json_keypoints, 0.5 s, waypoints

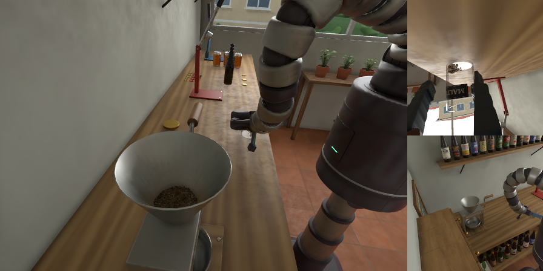R 432 -200 941, 19 -80 -58, 97 23 -1, 108. Camera 514 633 1431, 9 -82 -56, -99 -14 5
{"arm": {"points": [409.5, -104.8, 1010.3, 369.8, -215.3, 941.5, 494.6, -185.2, 940.8]}}

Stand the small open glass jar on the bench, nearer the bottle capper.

{"arm": {"points": [423.0, -100.6, 1077.7, 376.4, -200.2, 994.4, 508.7, -168.5, 993.6]}}
